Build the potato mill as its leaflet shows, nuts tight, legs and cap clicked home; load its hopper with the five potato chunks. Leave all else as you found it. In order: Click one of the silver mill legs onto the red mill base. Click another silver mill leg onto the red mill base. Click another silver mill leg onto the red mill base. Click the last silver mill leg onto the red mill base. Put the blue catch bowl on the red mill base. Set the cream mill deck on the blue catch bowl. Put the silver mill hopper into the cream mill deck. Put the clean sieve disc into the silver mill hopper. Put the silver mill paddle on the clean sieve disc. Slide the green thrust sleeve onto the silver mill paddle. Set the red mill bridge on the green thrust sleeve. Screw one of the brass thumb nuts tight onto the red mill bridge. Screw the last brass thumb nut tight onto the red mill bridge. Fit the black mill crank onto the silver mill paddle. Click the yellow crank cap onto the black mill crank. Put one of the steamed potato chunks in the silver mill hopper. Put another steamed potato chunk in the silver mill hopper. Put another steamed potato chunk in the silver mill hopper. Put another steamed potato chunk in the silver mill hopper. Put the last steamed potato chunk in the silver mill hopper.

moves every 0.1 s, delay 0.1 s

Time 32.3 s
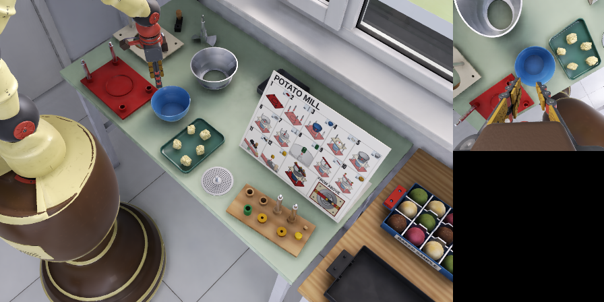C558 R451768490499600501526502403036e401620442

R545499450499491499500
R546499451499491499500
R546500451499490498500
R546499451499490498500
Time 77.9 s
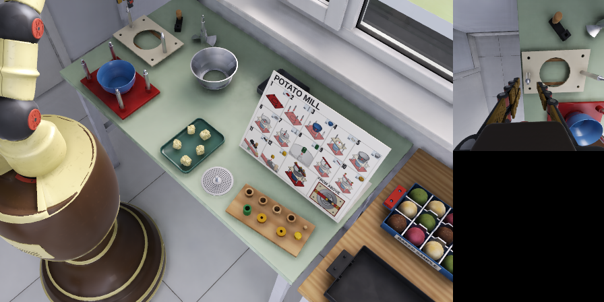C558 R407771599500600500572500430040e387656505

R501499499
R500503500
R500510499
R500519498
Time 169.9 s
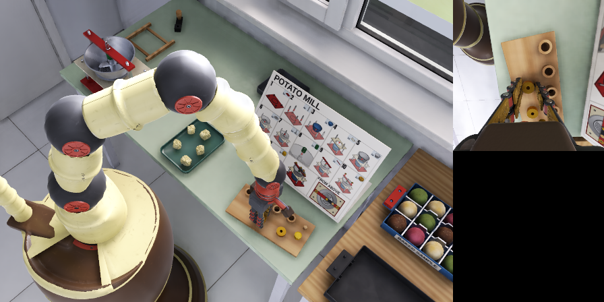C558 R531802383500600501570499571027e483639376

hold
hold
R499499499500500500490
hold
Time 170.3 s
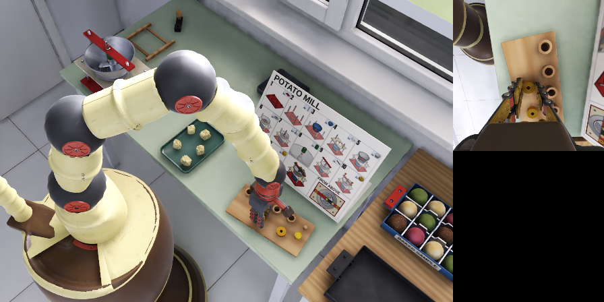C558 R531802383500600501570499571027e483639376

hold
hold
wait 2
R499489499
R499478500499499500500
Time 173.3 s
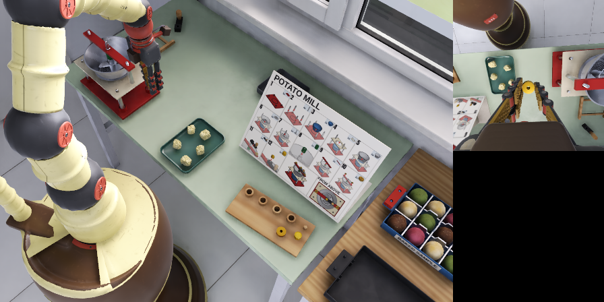C558 R441750480501600499425501566027e423615402

R459487545501478502500
R463492540501481501500
R472497530501485501500
R481499521501489501500
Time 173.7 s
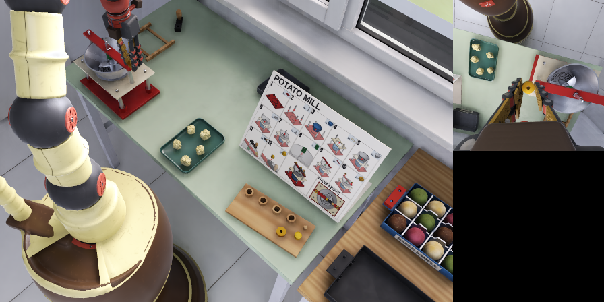C558 R425746498501600499409501542027e419618412

R491500509
hold
hold
hold
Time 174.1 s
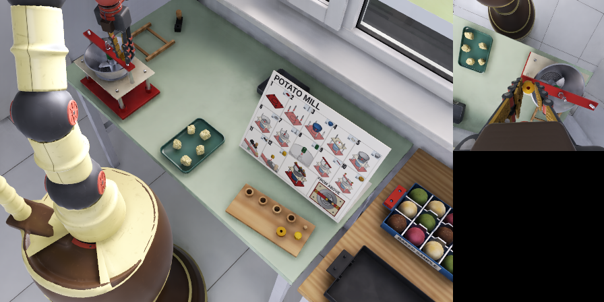C558 R421746502500600500406500535027e418619414

hold
hold
hold
R501498499
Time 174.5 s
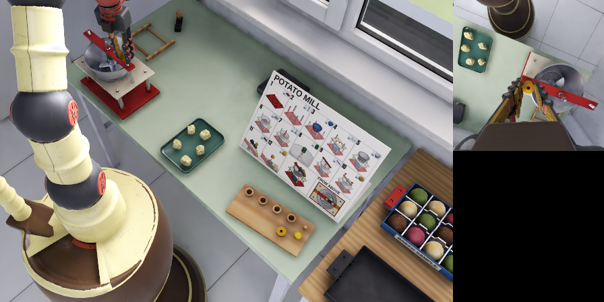C558 R422746502500600500406500535027e418619414

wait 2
R501504498
R501508497
R501507497
hold
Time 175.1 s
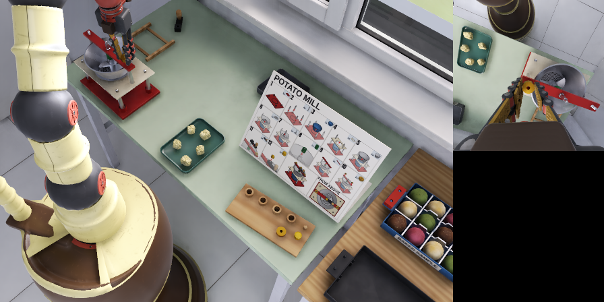C558 R422749501500600500406500535027e418620415

hold
hold
hold
R501499499
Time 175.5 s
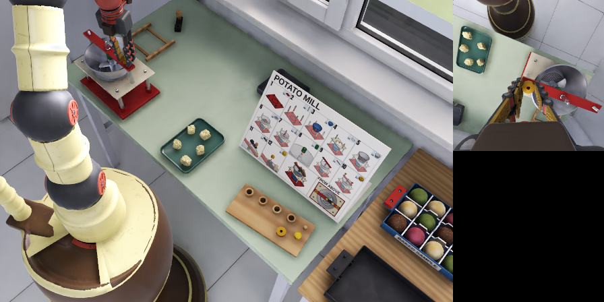C558 R422749501500600500406500535027e418620415

R501501499
R501501499
R501501499
R501500499500509500500
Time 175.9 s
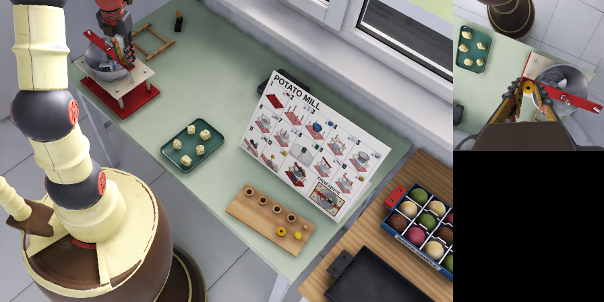C558 R422750501500600500406500535027e418620416

R500501498500526500500
R500501499500540500500
R500501499500545500500
R501500499500546500500
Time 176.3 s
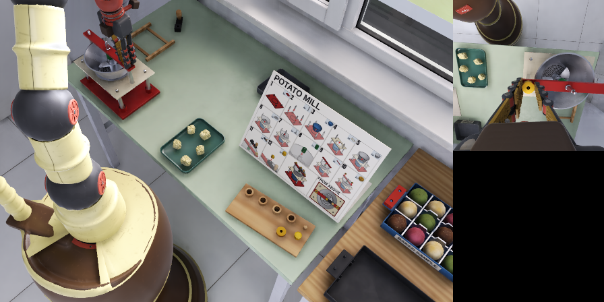C558 R422751502500600500432500574027e418620416

R501499499500546500500
R501499499500546500500
R501500499499546499500
R501501499499546499500
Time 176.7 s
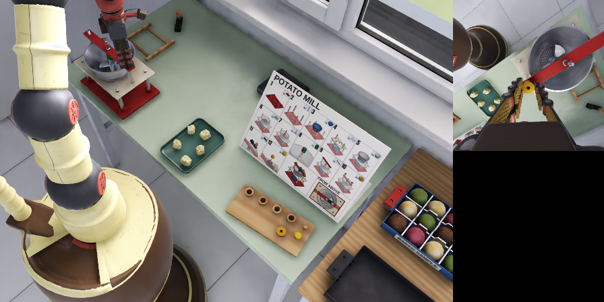C558 R422752502500600500482500598027e418621416

R501502499499546500500
R501502498500545500500
R501501498500545500500
R501501498499536500500
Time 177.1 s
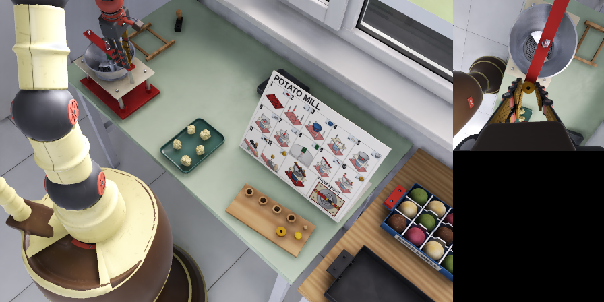C558 R422752502500600501544499590027e418621417

R501501498499520500500
hold
hold
hold
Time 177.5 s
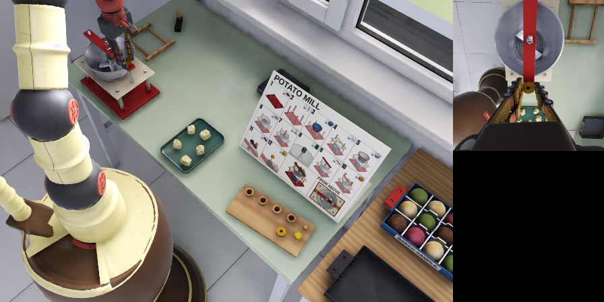C558 R422752502500600500565500576027e418621417

R501501498500523500500
R502501498500546500500
R502501498500559500500
R502501497499560500500
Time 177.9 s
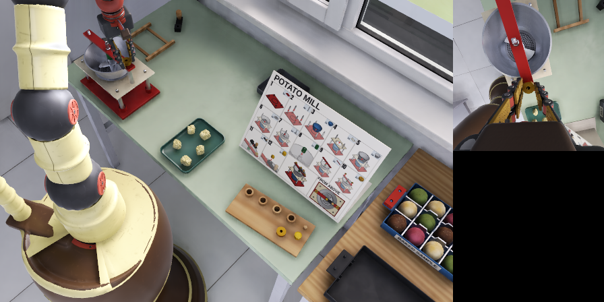C558 R422752502500600500594500535027e418621417

R501501497499561500500
R501501497499561500500
R501501497500560500500
R501501497500560500500
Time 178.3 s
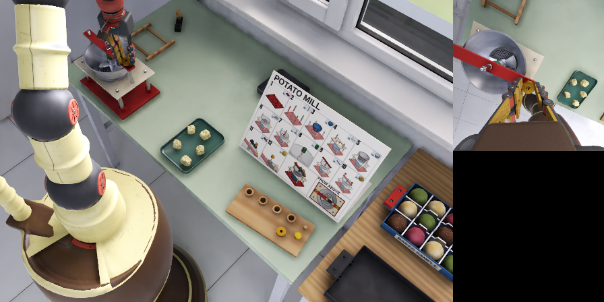C558 R422752502500600500588500453027e418621417

R501501497499560500500
R500501497499561500500
R500501497499561500500
R500501497499560499500
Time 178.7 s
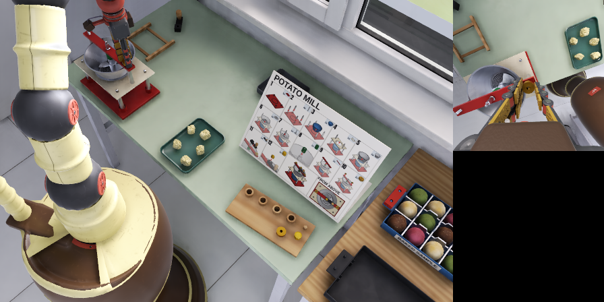C558 R422752502500600501524501403027e418621416

R500501497499560500500
R500501497499560500500
R500501498499561500500
R499501498499561500500
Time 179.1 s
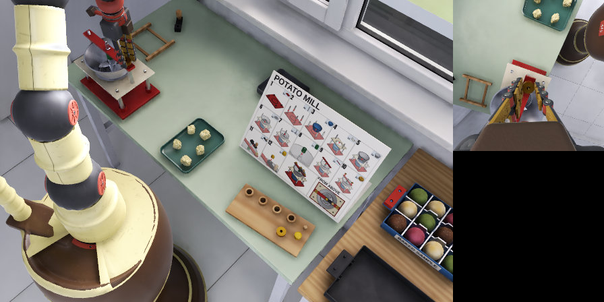C558 R422752501500600501444501417027e418621416

R499501498499561500500
R500501498499556500500
R500501498499537500500
hold
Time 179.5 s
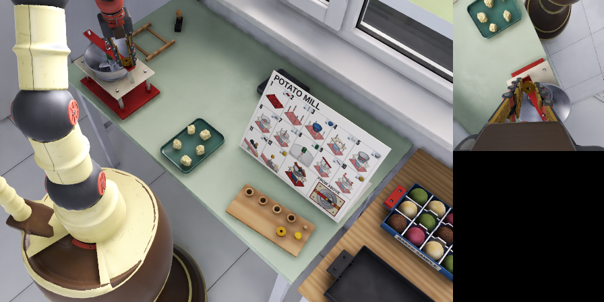C558 R422752501500600500403500476027e418621416

R500501498500503500500
hold
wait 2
R500499498500499500514
R500498498500498500510
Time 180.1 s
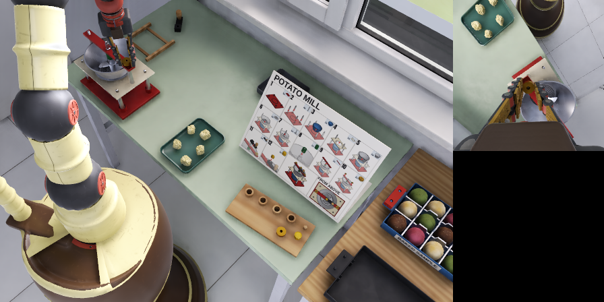C558 R422752501500600500402501479027e418621416

R500497498500494501500
R500497498500486501500
R501498499500468500500
R501499499500450500500
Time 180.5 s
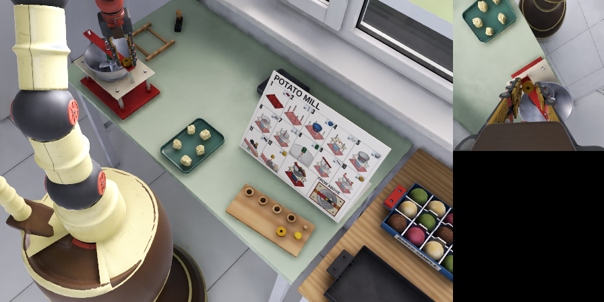C558 R422752501500600500406500466037e418621416

R501499499500439500500
R501498499500437501500
R500498498500437501500
R500498498500437501500
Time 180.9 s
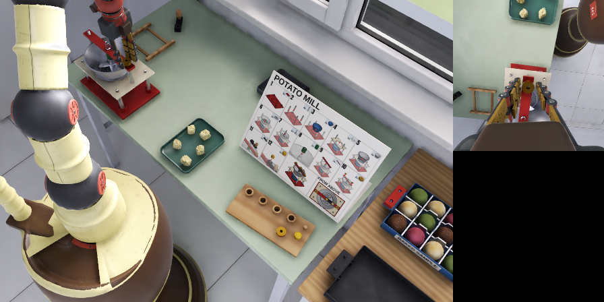C558 R422752501500600500462500408037e418621416

R501498498501437500500
R501498499501438500500
R501498499500438501500
R500499499500437501500
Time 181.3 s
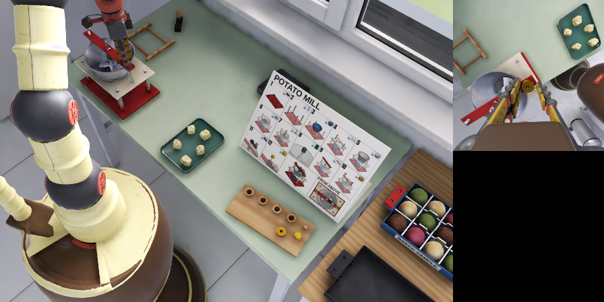C558 R422752501500600500546500411037e418621416

R501499499500437500500
R501498498501437500500
R501497499500437500500
R500498499500437501500
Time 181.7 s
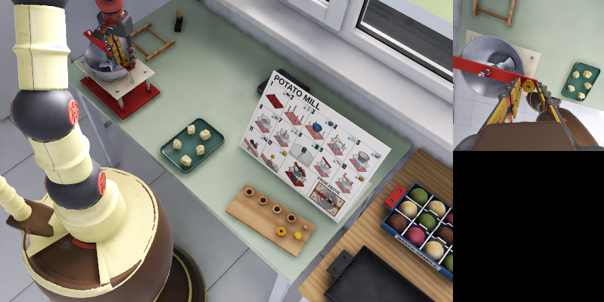C558 R422752501500600500598500479037e418621416

R500499499500437501500
R501499499500438501500
R501498499501438500500
R501498499501437500500
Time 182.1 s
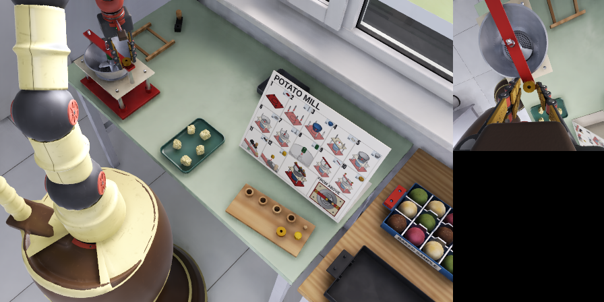C558 R422752501500600499579501561037e418621416

R500498498501437500500
R501498498500437500500
R501498499500437501500
R501498499500437501500
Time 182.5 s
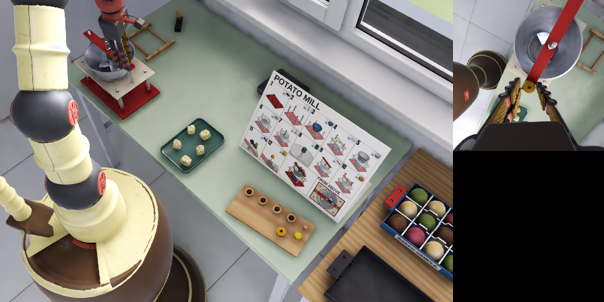C558 R422752501500600500503500600037e418621416

R500499499501438501500
R500498499501438500483
R500498499501437500500
R501498499500441500500
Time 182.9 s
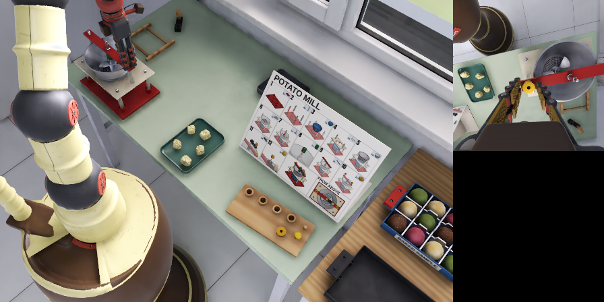C558 R422752501500600500426500567037e418621416

R501499498500461500500
hold
hold
hold
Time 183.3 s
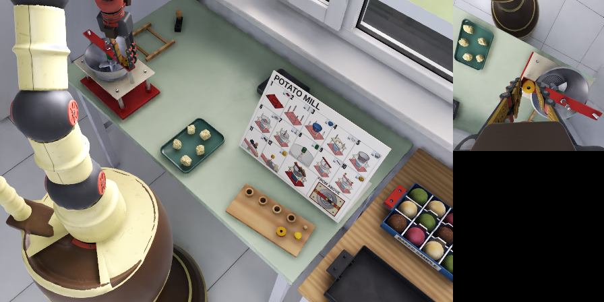C558 R422752501501600500404501527029e418621416

hold
hold
hold
hold
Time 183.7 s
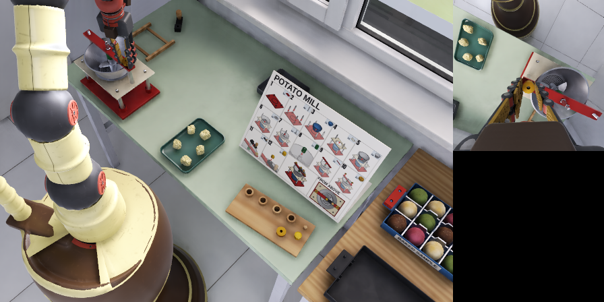C558 R422752501501600500404501528028e418621416

R501497498
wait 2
R501497498500524500500
R501497498500549500500
R501497499500563500500
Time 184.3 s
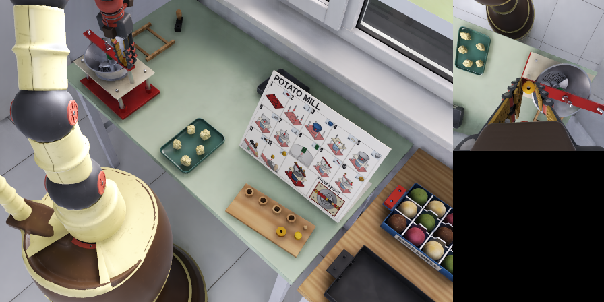C558 R422752501500600500417500556027e418621416

R501497499500563500490
R502497499500564500500
R502497498500564500500
R502497498500564499500
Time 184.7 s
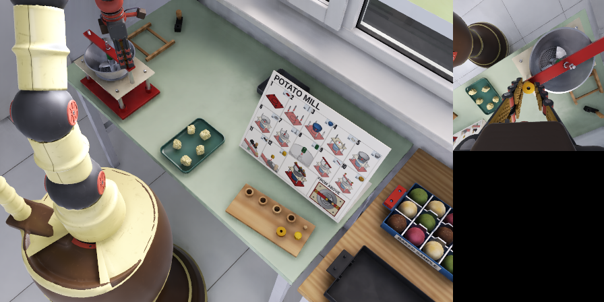C558 R422752502500600500491500600027e418621416

R502498498499563499500
R503497497499564500500
R503497497499564500500
R502497496499564499500
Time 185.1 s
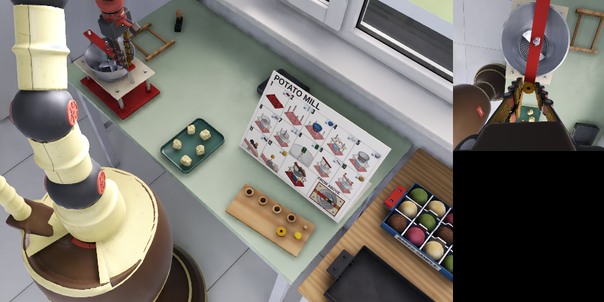C558 R422752502500600501572500570027e418621416

R502497496499564499500
R502497496499564500500
R502497495499564500500
R501497495499563500500
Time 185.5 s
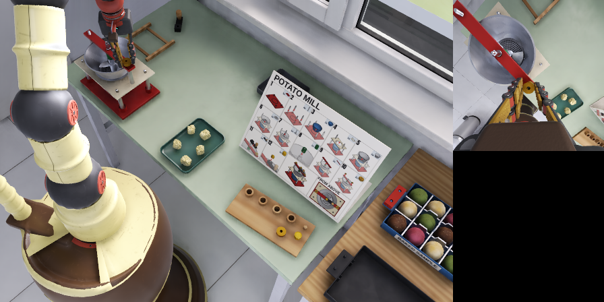C558 R422752502500600501599500489027e418621415

R501497495499564500500
R500498495499564500500
R500498496499564501500
R500498496499563501500
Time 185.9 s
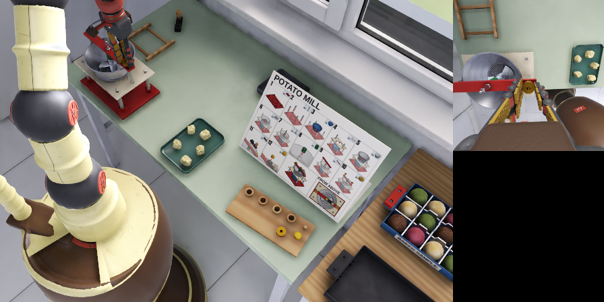C558 R422752501501600501554501416027e418621415

R500497497499564501500
R500497497499564500500
R499497498499564500500
R499498498499564500500
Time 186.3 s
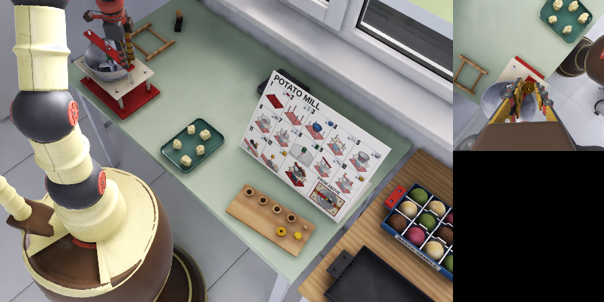C558 R422752501500600501469501405027e418621415

R499498498499564500500
R499497499500564500500
R500497499500559500500
R500497500500539500500
